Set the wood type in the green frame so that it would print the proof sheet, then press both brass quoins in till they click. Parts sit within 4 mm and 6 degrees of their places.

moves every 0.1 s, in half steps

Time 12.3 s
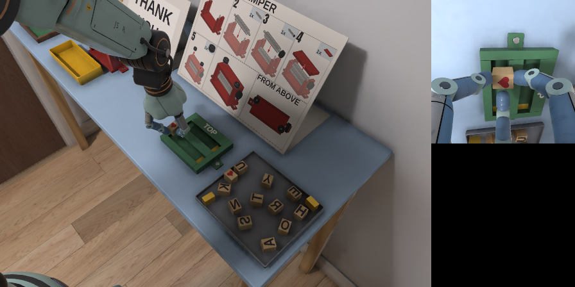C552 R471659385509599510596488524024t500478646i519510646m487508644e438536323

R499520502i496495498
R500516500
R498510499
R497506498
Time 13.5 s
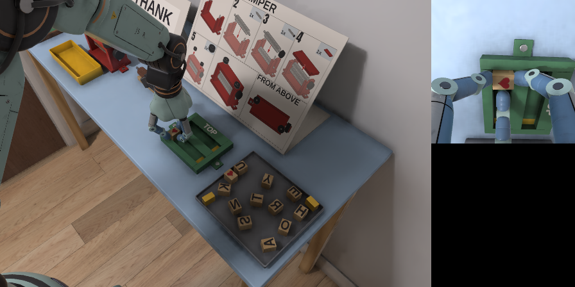C552 R470665386499600501597501525023t500478646i519511646m487508644e443543330

hold
hold
Rt500502499i498497499
Rt500501500i499500500
Rt500498500i502501500m498501500
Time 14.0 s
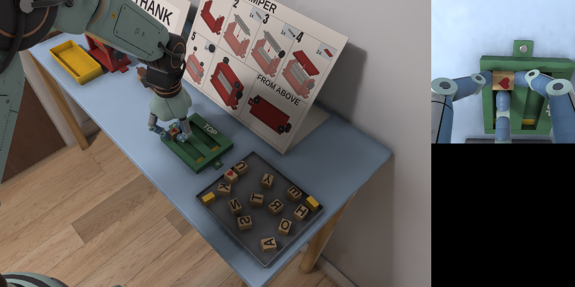C552 R470665387499600502597500525024t500478646i518512646m487508644e443543330

Rt500496500i504502500m496502500
R500500500
Rm495503501
Ri502500500m495503501
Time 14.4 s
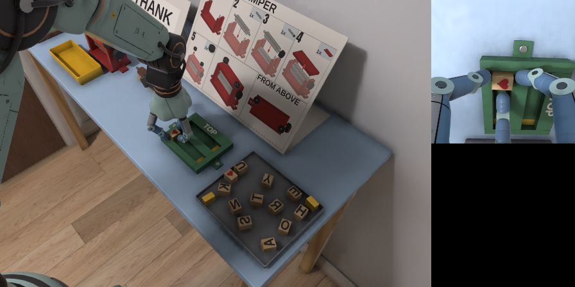C552 R470665387499600502597500525032t500474646i522514646m483510644e442543330

Rt500499500m495503501
R500492500500498500500m496502501
R500478500500496500500
R507468497500476500500m498501501
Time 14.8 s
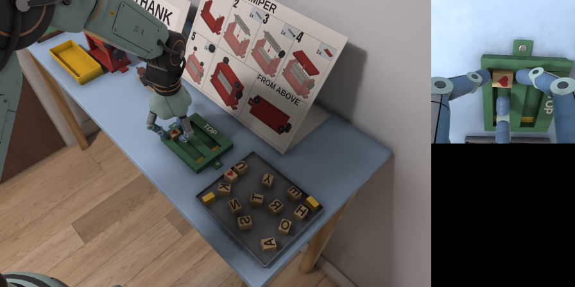C552 R470663387499600502596500527037t500473646i523514646m478513646e442541329

R520466491500442500500
R534470483500418500500
R544482478498408499500
R548492475498406499500
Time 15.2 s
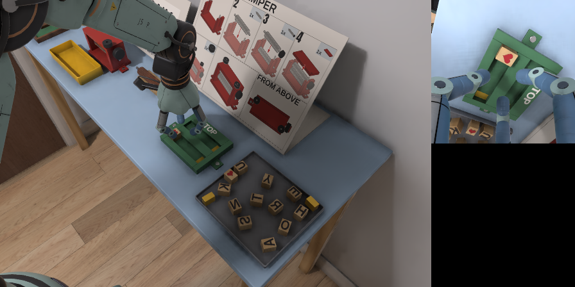C552 R477657383499600501569500573038t500473646i523514646m477513646e443539325

R551498475500404500500
R551500475500404500500
R551500475499404497500
R551500475499404497500
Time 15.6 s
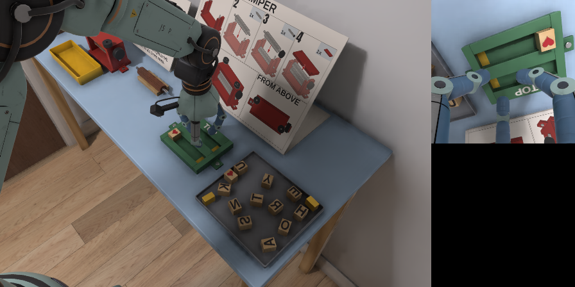C552 R488657378499600500504500600038t500473646i523514646m477513646e447540323

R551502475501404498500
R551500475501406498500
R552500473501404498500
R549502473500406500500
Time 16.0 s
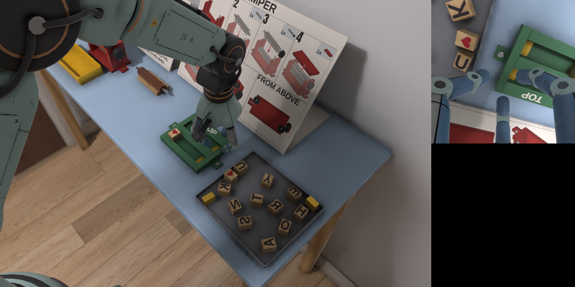C552 R499657372499600500437499577038t500473646i523514646m477513646e452542322

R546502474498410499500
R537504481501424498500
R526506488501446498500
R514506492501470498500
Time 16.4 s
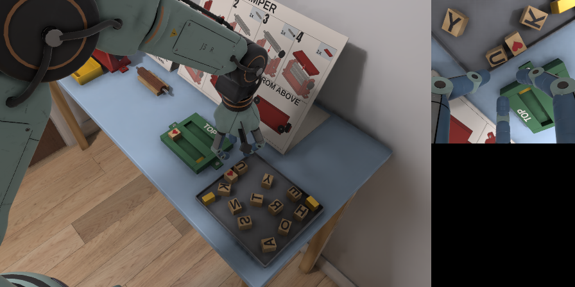C552 R507658368499600500405499532038t500473646i523514646m477513646e456544321

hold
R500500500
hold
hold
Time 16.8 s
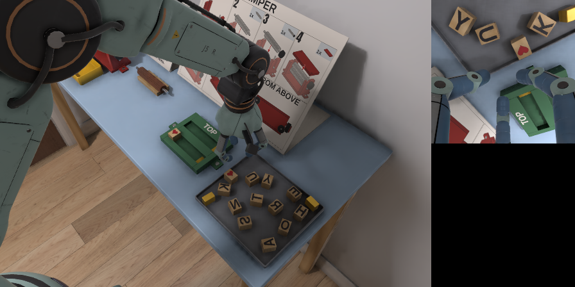C552 R508658367500600500404500528038t500473646i523514646m477513646e456544320

R505500491500492500500
R512500479500482500500
R525500463500468500500
R531500453500460500500
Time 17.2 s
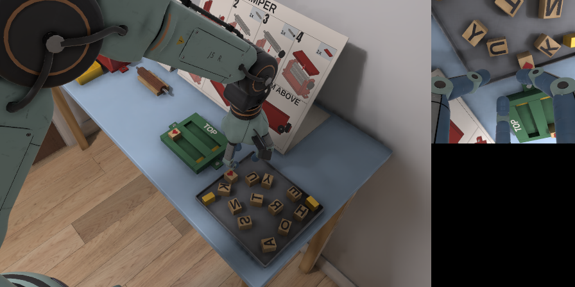C552 R511658362500600500401500510038t500473646i523514646m477513646e457543319

R525500459498466499500
R516500474498476499500
R507500488
R502500497
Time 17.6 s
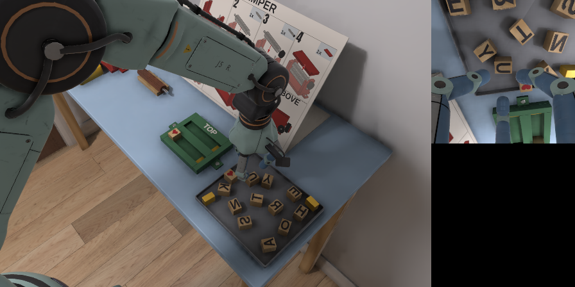C552 R514658357500600500400500496038t500473646i523514646m477513646e458543316

R500500500500500500500
R500500500
hold
R500502500
R499512502
R499524502
R499530502
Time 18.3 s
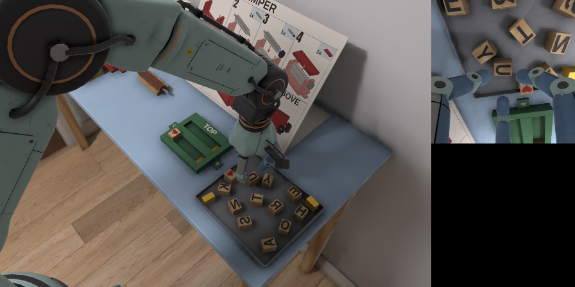C552 R514660357500600500400500495038t500473646i523514646m477513646e459544317

R500530500
R500524500
R500518500
hold
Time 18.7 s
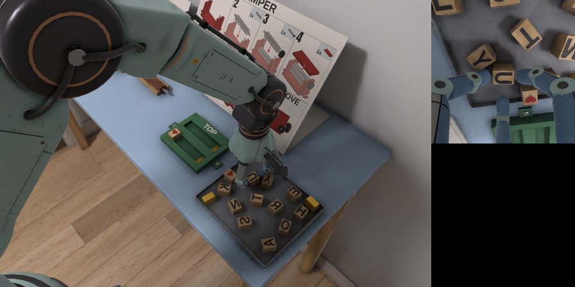C552 R514666357500600500400500495038t500473646i523514646m477513646e461547318

hold
R500500500
hold
Rt500504500i496498500m504498500
hold
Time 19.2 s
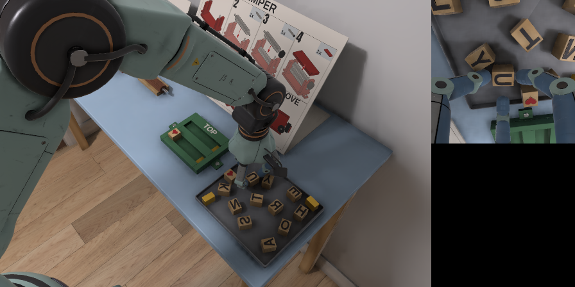C552 R514666357500600500400500496034t500475646i521513646m478512646e461547319

Rt500504500i496497500m504498500
Rt500501500i498499499
Rt500503499i495497498m505497498
hold
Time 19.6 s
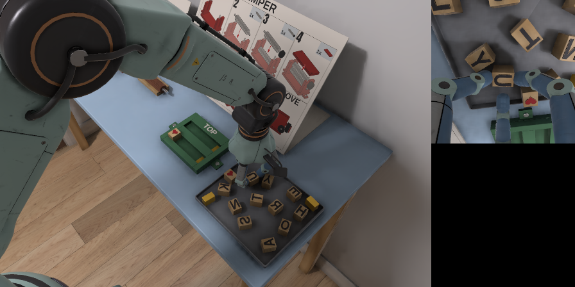C552 R514666357500600500400500496027t500477646i518512646m483510645e461547319

R500498500t500504498i496496498m504498498
R500484500t500504499
R500470500500504500500t500504499
R493458503499528502500
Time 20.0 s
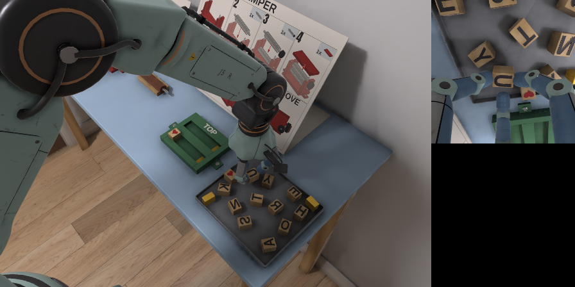C552 R514662357500600500400500499024t500478646i518512646m485509644e460545318

R487456511499554502500
R472466518498572503500
R463480522500582504500
R459490525500586504500
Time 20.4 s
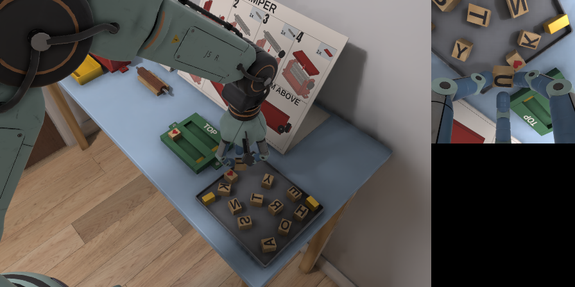C552 R508655361498600500415498553024t500478646i518512646m485509644e456542317

R458496526501588505500
R456500527501588505500
R456500527501588505500i498495499
R456500527502588504500
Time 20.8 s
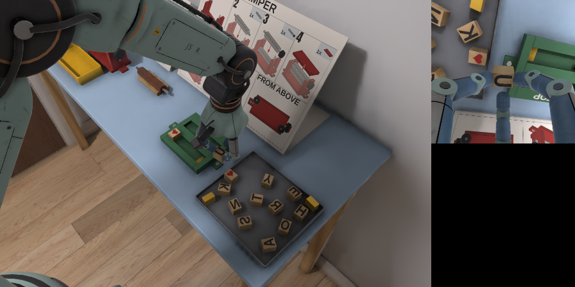C552 R498655367496600503465495594024t500478646i518512646m485509644e452540318

R457500525502588504500
R457500525505588503500
R456500527505588503500
R456498527503586502500
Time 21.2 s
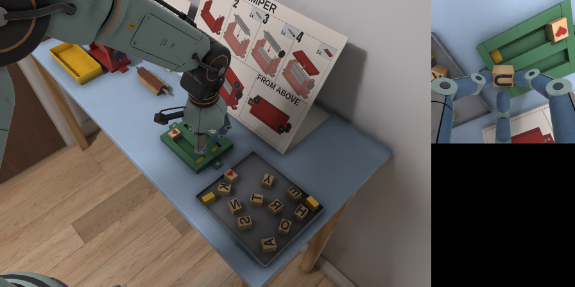C552 R489655373498600509530492595025t500478646i519511646m485509644e447537318

R456500527503588502500
R456502527504588500500
R457502525505588499500
R458506523505584499500
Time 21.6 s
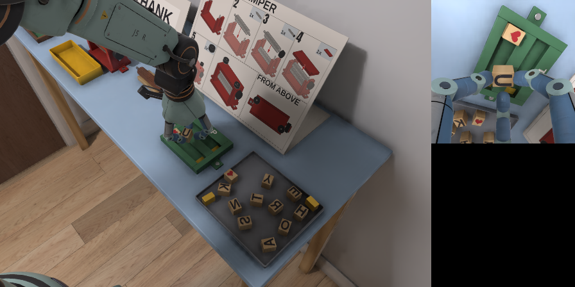C552 R479656378505599511582489557025t500478646i519511646m485509644e441535318

R460510523504578500500
R474514517503560499500
R488514509503538499500
R496508502502518501500
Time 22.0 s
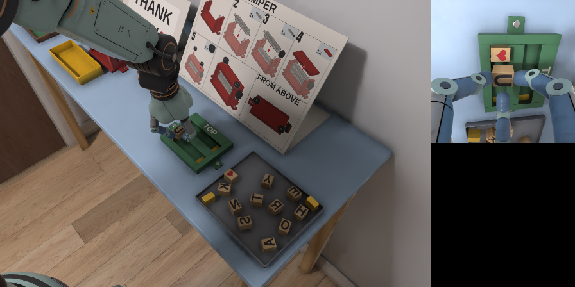C552 R474658381510599510597488521025t500478646i519511646m485509644e439535321

R500502500
hold
hold
R501510498
R500520496
